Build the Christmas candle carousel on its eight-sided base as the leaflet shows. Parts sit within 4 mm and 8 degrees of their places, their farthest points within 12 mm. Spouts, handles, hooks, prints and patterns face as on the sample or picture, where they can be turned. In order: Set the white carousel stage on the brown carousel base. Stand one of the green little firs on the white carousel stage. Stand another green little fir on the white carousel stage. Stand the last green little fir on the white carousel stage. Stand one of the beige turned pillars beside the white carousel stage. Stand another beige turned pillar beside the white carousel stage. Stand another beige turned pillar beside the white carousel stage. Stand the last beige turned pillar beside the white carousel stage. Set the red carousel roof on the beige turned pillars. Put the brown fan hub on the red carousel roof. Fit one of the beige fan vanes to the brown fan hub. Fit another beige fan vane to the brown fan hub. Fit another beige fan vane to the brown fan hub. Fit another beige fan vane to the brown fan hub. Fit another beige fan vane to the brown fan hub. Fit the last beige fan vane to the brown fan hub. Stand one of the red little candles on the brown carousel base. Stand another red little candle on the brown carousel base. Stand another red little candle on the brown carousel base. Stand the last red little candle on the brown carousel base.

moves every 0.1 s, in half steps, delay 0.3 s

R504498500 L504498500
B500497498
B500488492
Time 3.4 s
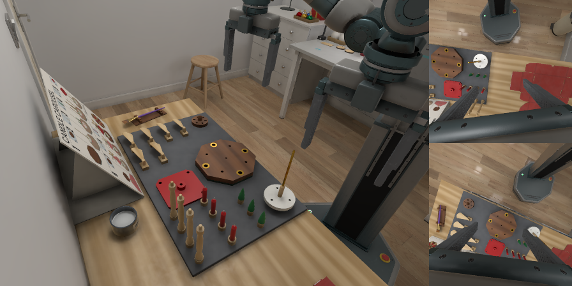C538 R526584434500600500574500433128e539508518 L562583343500600500574500433128e638529308

B501476484
B501465476
B501455469
B500447464
B500441460
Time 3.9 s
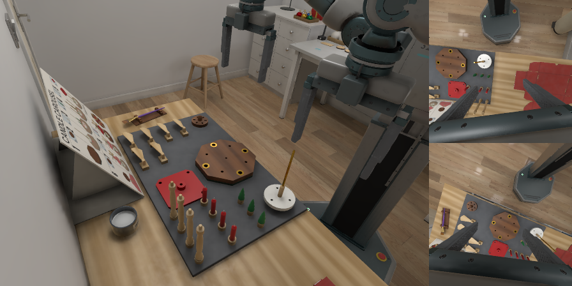C538 R522584442500600500572501431128e538508524 L555583350500600501572501431128e632529312

B500439458
B500440458
B500443460
B500448464
B500455469
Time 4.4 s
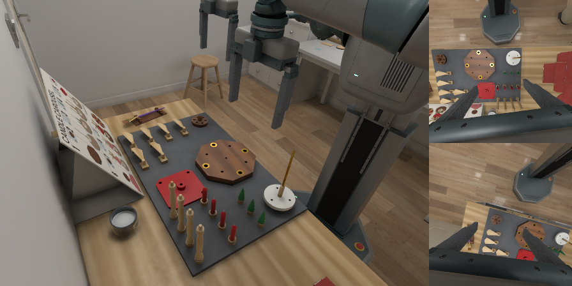C538 R502584484500600500562500422128e530508560 L523583388501600500562500422128e596529338

B500465476
B501476483
B501488491
hold
hold
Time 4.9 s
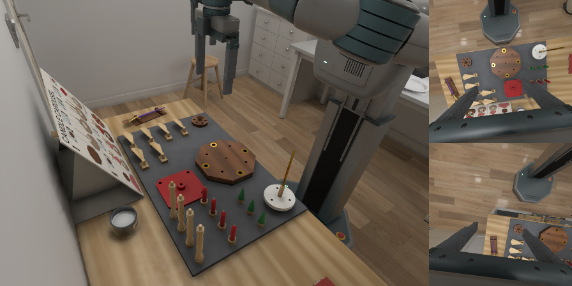C538 R492584519500600500553499415128e528508594 L501583422501600500553499415128e567529365

hold
hold
hold
hold
hold
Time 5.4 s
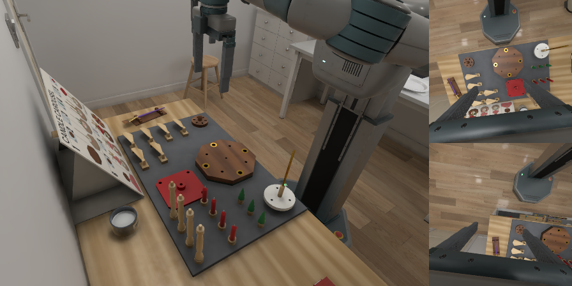C538 R492584520500600500552500415128e528507598 L500583423500600500552500415128e563529368

hold
hold
hold
hold
hold
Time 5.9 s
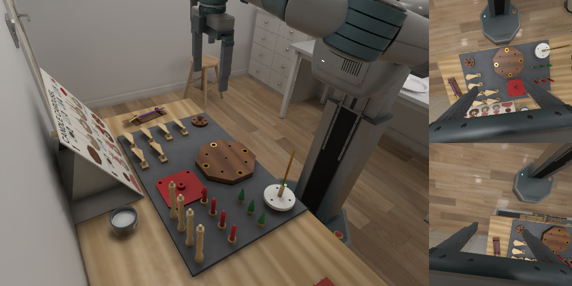C538 R491584522500600500552500415128e528508598 L500583424500600500552500415128e563529369

E512500
E538501
E572502
L504498497 E601502
E614503
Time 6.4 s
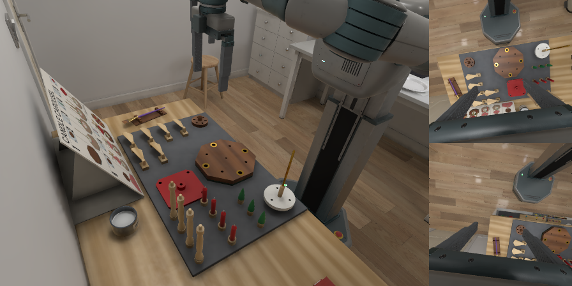C538 R491584522500600500552500415128e528508598 L500583424501600500552500415128e563529369

E606502
E579502
hold
hold
hold
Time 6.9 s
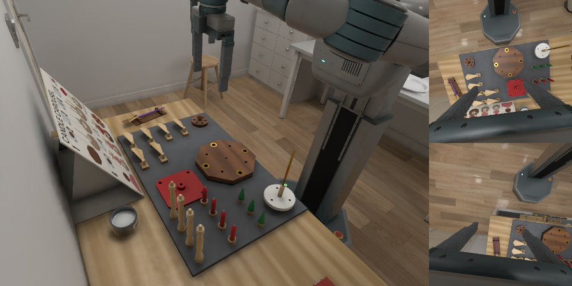C538 R491584522500600500552500415128e528508598 L500583424500600500552500415128e563529369

hold
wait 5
R503498504500504500500
R502496505500506500500
R500496509497510501500
R500496513497512501500
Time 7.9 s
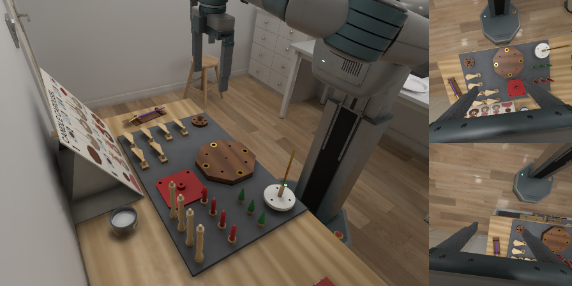C538 R491584522500600500552500415128e528508598 L500583424500600500552500415128e563529369

R499498515496516500500
R498498519496518500500e510514516
R498498519496522500500
R497498521496524500500
R498500521494526499500
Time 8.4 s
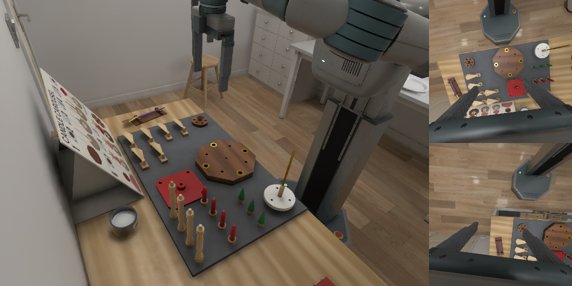C538 R491584524500600498545498411128e529510601 L500583424500600500552500415128e563529369

R498502523495528497500e513530524
R499504526493530497500e513534524
R497504525493532497500
R498506521491534496500
R499508520491534496500
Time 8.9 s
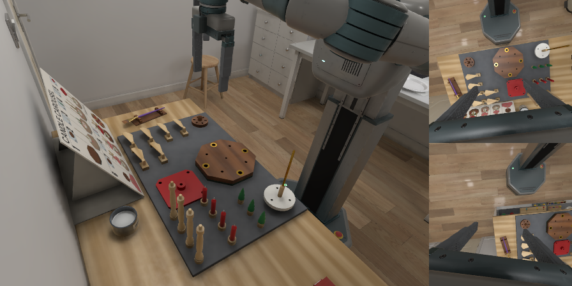C538 R489585528500600494529494405128e532516606 L500583424500600500552500415128e563529369

R498512517490536493500
R499514515491536491500e504554520
R497516510491536491500e497558514
R498518504489536490500e496564513
R498518499490536488500e491564509
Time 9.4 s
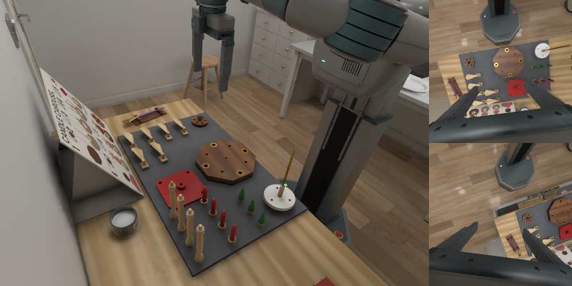C538 R488586532502599487506487401128e535524611 L500583424500600500552500415128e563529369

R498520495490536488500e489570508
R499520488491534487500e480568499
R497520483491532487500e476570495
R498520477494530486500e469572490
R497518470494530486500e465570485
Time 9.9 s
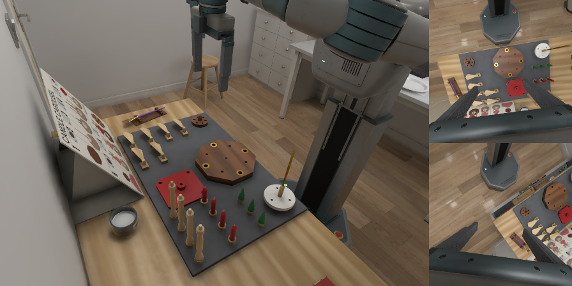C538 R487590533505598480482481403128e535536614 L500583424500600500552500415128e563529369

R497516465495528487500e459570478
R496512458496528485500e457566475
R497512456498526486500e454558467 Le498498504
R495508451498524486500e449550462
R496504449502522487500e447542459
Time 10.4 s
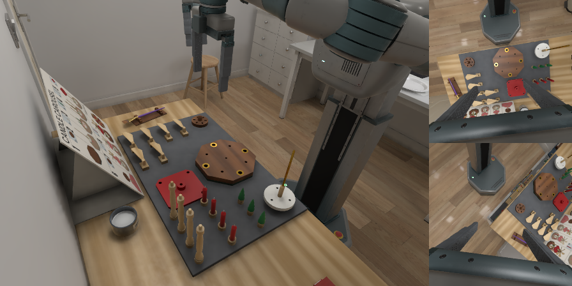C538 R486594528510596473458479412128e530548613 L500583424500600500552500415128e563529369

R496500445503522488500e445536453
R496496445505520489500e444522451
R494492444507520490500e445514449
R494488444509518491500e447506450
R495486446510518494500e447498445
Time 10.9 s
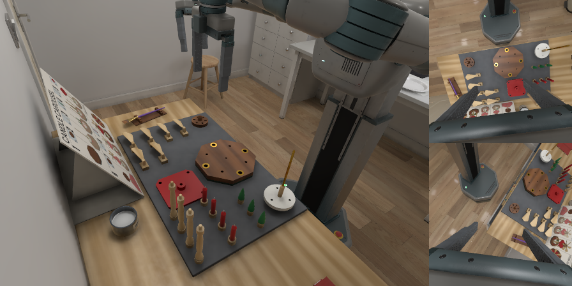C538 R485596518514595471443484420128e521558606 L500583424500600500552500415128e563529369

R495482446510518494500e450494447
R496480449511516496500e451486445
R495476451512516499500e451482441
R493474454513516500500e455478445
R493470459514516503500e457472446
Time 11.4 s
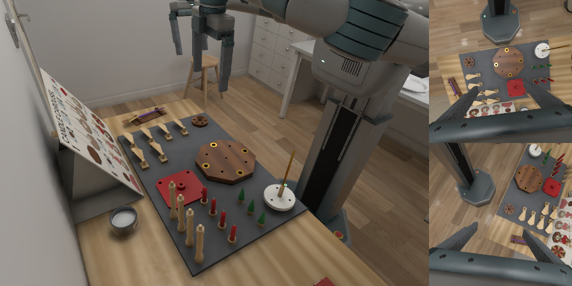C538 R483594507516595475432493427128e511559596 L500583424500600500552500415128e563529369

R494468462514516503500e463466449 Le496500505
R495468464515516505500e465464448
R495466469515516505500e469460449
R494466471514516507500e473458454
R494466475513516506500e478458458
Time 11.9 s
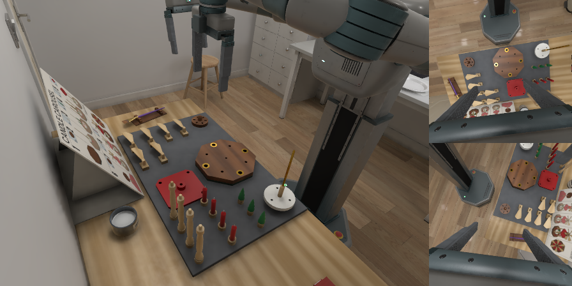C538 R481589499514597482424499435128e502554585 L500583424501600500552500415128e563529369

R495466478512514508500e483456463
R495468482512514508500e485458466
R496470485512512508500e487460467
R495470487512512508500e488466470
R497472488509512509500e491468473
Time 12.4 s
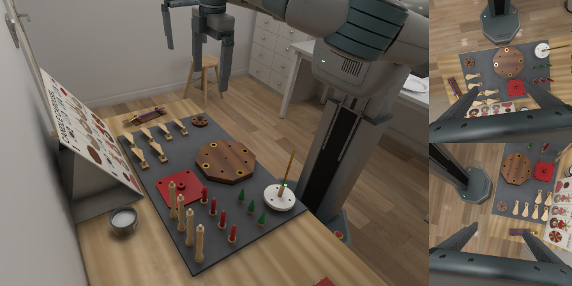C538 R479584494509599490418502442128e497546577 L500583424500600500552500415128e563529369

R498474490507510508500e492474476
R499478493508510506500e494472479
R501480494506508505500
R501484494505506504500
R500486496503504504500
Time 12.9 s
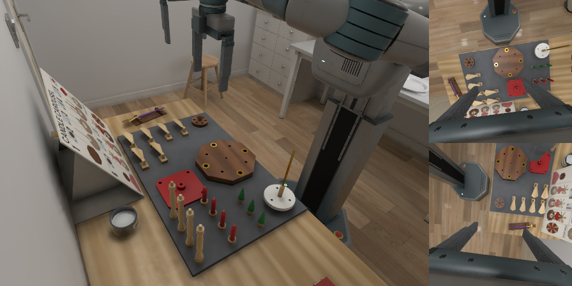C538 R478578491503600497414501450128e496538572 L500583424500600500552500415128e563529369

hold
hold
hold
hold
hold
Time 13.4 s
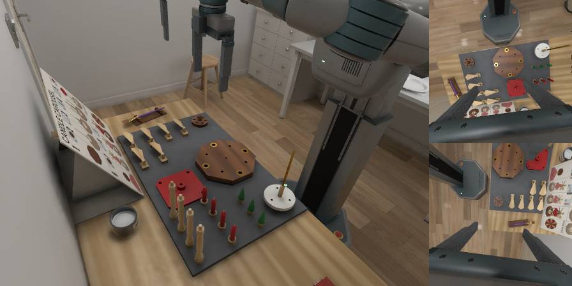C538 R477576491500600500412500453128e495535569 L500583424500600500552500415128e563529369

R505496498
R508494497
hold
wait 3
L517504488500500500460
L535510473500500500460
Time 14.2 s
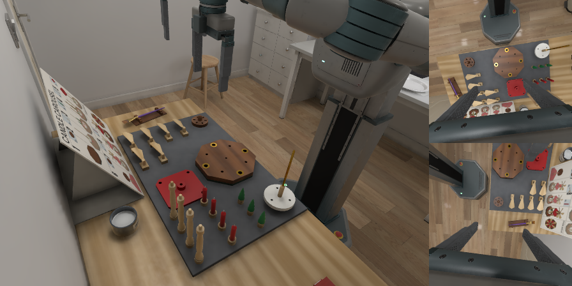C538 R478575490500600500412500453128e495535569 L500583424500600500552500415128e563529369

L562516450500500500460
L586520428500500500460
L602520414500500500460
L612522406500500500478
L616522403
L619524402
